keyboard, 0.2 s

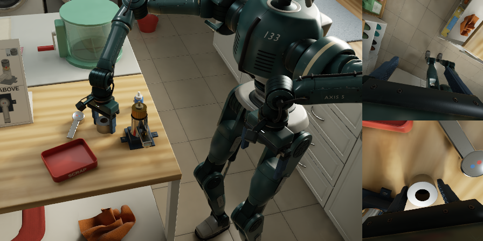R -212 1008 1096, 0 100 0, -82 0 58, 68. L 249 736 706, 0 100 0, -56 0 83, 110. Base. Camera 1023, 4 66 75, 100 -7 0

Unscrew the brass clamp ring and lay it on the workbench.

R> r16 e4
